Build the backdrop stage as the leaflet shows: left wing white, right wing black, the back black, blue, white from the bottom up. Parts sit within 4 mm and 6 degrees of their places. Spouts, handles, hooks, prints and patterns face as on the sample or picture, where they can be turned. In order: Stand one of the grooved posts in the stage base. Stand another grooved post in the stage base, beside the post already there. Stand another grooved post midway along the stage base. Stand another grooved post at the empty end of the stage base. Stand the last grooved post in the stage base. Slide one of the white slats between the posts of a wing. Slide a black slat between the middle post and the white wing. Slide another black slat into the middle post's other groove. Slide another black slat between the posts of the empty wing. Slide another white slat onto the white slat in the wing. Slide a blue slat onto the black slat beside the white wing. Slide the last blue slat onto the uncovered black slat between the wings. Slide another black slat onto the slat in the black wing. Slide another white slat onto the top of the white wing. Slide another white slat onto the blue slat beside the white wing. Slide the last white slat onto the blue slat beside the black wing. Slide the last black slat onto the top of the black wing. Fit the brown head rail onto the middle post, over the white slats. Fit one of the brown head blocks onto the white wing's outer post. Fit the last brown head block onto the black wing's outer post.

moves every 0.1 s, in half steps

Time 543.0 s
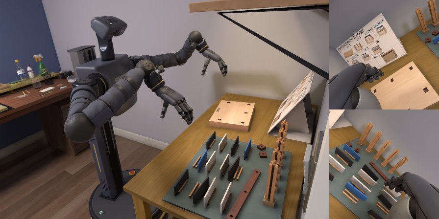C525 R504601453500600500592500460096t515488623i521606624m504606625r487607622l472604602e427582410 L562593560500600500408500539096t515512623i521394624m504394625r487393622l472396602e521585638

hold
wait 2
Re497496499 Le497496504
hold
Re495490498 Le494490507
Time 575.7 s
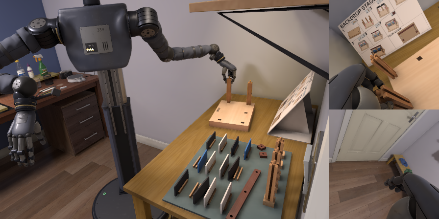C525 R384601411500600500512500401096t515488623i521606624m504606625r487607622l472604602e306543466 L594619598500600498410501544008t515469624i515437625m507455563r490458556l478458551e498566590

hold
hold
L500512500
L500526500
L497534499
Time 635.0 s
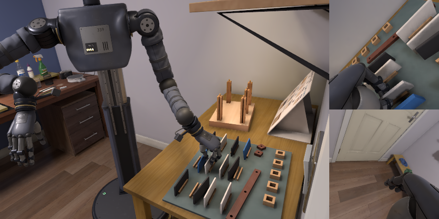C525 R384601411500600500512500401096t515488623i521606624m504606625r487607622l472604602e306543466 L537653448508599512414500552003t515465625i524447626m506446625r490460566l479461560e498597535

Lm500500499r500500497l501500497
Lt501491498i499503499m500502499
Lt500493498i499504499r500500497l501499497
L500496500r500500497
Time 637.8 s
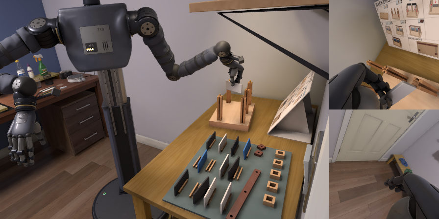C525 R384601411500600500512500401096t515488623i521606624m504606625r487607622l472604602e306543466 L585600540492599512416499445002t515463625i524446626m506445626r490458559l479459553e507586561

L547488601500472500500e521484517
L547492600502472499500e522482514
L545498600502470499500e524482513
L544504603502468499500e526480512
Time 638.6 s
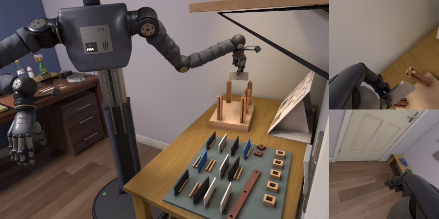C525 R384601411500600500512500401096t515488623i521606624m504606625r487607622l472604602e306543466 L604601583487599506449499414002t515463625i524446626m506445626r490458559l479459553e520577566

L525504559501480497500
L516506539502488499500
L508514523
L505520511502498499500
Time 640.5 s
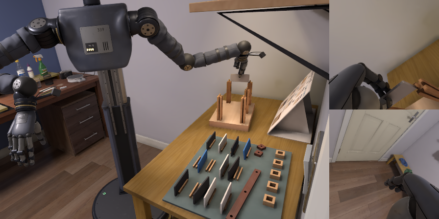C525 R384601411500600500512500401096t515488623i521606624m504606625r487607622l472604602e306543466 L608608590485598514460507409002t515463625i524446626m506445626r490458559l479459553e525574564

L500516500
L500510500
hold
L499500498
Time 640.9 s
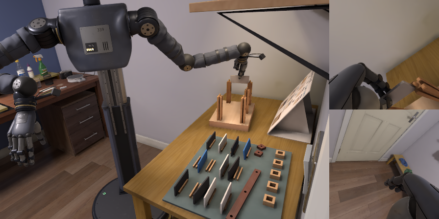C525 R384601411500600500512500401096t515488623i521606624m504606625r487607622l472604602e306543466 L608609590485598514460507409002t515463625i524446626m506445626r490458559l479459553e525575564

hold
L500502500
L500516500
L500534500
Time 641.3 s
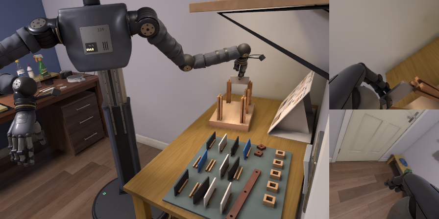C525 R384601411500600500512500401096t515488623i521606624m504606625r487607622l472604602e306543466 L608612590485598514460507409002t515463625i524446626m506445626r490458559l479459553e525575564

L500554500
L500564500501500497500
L500568500
L500568500499500498500
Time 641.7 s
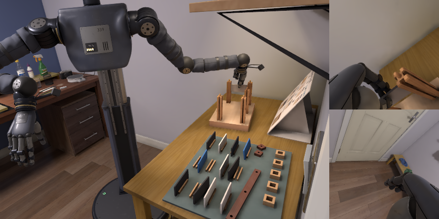C525 R384601411500600500512500401096t515488623i521606624m504606625r487607622l472604602e306543466 L608626590486598514460508409002t515463625i524446626m506445626r490458559l479459553e524577561

L500566500
L500566500
L500560500
L502552499
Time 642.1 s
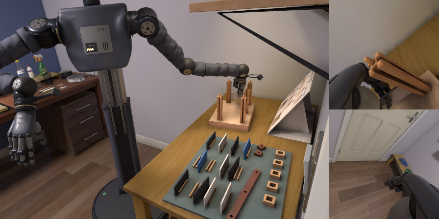C525 R384601411500600500512500401096t515488623i521606624m504606625r487607622l472604602e306543466 L609640590486598514460507409002t515463624i524446626m506445626r490458559l479459553e525578557

L500536500
L500522500
L500510500m500504498
hold
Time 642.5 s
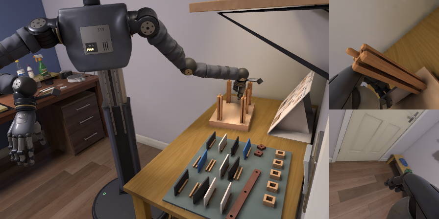C525 R384601411500600500512500401096t515488623i521606624m504606625r487607622l472604602e306543466 L609644590486598514460507409002t515463625i524446626m506445625r490458559l479459553e526578555

L500500500
hold
Lt501495498i500502499m500503498
L500498500t500498500i500501500m500501500
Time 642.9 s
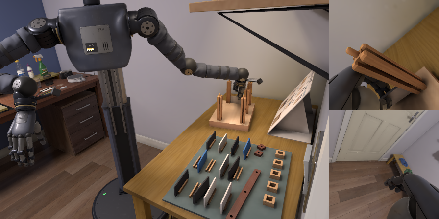C525 R384601411500600500512500401096t515488623i521606624m504606625r487607622l472604602e306543466 L609644590486598514460507409002t515463624i524446626m506445625r490458559l479459553e526578555

L500496500t500501500i500499500m500499500
L500496500t500502500i500498500m500498500
L500494500t500503500i500497500m500496500
L500478500t500504500i500495500m500495500
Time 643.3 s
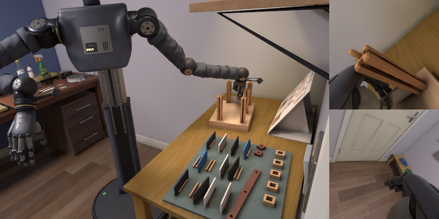C525 R384601411500600500512500401096t515488623i521606624m504606625r487607622l472604602e306543466 L609643590486598514460507409008t515466625i524443626m506442625r490458559l479459553e526578556

L500456500t500509500i500489500m500490500r500500502l500501502
L500428500t500507500r500500503e488496526
L498406501r500500504
L498392501l500500502
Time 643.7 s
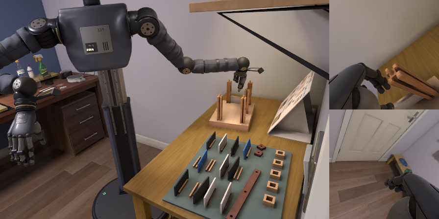C525 R384601411500600500512500401096t515488623i521606624m504606625r487607622l472604602e306543466 L609626590487598514460508409025t515473625i524433626m506433625r490459562l478460555e524578560

L499392498r500500502
L502404495r500500502l500500502
L503422488
L504448471501506502500l500500502
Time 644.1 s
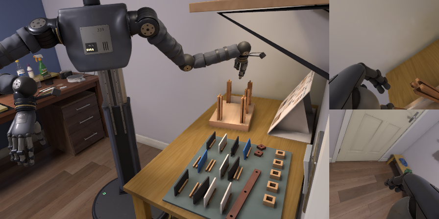C525 R384601411500600500512500401096t515488623i521606624m504606625r487607622l472604602e306543466 L609606588487598514459508409025t515473625i524433626m506433625r490459564l478460558e525575564

L507472455501516502500r500501501
L512488432498526501500l501500501
L515498414498532501500r500501501l501501501e498506490
L515506400499536503500
